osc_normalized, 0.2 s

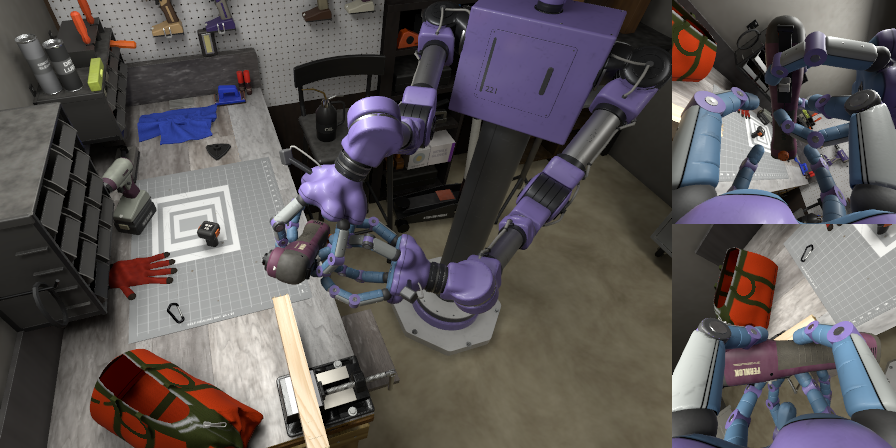R 852 -185 321, 47 -26 -84, -70 47 -54, 68, tips 0 -44 177, 35 -5 175, -8 44 177, -53 7 177. L 805 -135 289, 32 -95 8, 20 15 97, 99, tips 0 59 179, 60 0 179, 0 -60 179, -60 0 179. Camera 1253 137 948, -58 -35 -74, -53 85 1

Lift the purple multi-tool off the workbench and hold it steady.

[0.000, 0.000, 0.000, 0.000, 0.000, 0.000, 0.46, -0.006, 0.001, 0.000, 0.000, 0.000, 0.000, 0.000, 0.000, 0.000, 0.000, 0.000, 0.000, 0.056, -0.127, 0.020, -0.003, 0.001, 0.019, 0.08, 0.000, -0.021, 0.000, -0.018, 0.000, 0.000, 0.000, 0.018, 0.000, 0.018, 0.000, 0.000]
